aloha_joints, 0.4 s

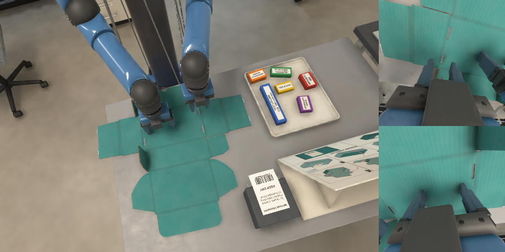R joints -26 13 70 0 -82 24, 463 -31 15, 1 0 -100, 3 -100 0, 80. L joints -15 4 90 1 -96 17, 437 118 62, -4 0 -100, 4 -100 0, 38. Torso joints 798. Base. Camera 862 73 805, -43 0 -90, 19 98 -10
[-0.260, 0.064, 1.565, 0.013, -1.669, 0.297, 0.41, -0.449, 0.219, 1.219, -0.003, -1.430, 0.415, 0.85, 0.798, 0.000, 0.000, 0.000]

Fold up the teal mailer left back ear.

[-0.243, 0.119, 1.505, 0.015, -1.658, 0.286, 0.42, -0.446, 0.219, 1.183, 0.001, -1.405, 0.398, 0.85, 0.798, 0.000, 0.000, 0.001]
